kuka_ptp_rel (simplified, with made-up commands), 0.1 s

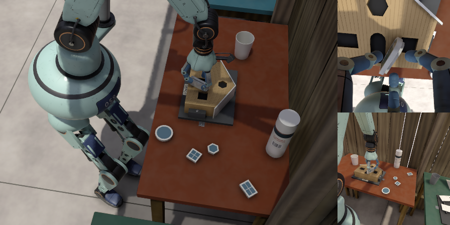R joints -21 13 124 -6 35 121, 341 139 922, 0 0 -100, -8 -100 0, 42, tips 0 -29 146, 25 15 147, -25 15 147. Torso joints 259. Base. Camera 671 -666 1968, -28 50 -82, 87 49 0

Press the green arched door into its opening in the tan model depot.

PTP_REL {A1 0.03, A2 0.55, A3 0.04, A4 -0.09, A5 -0.58, A6 0.08}
GRIP(41.9)
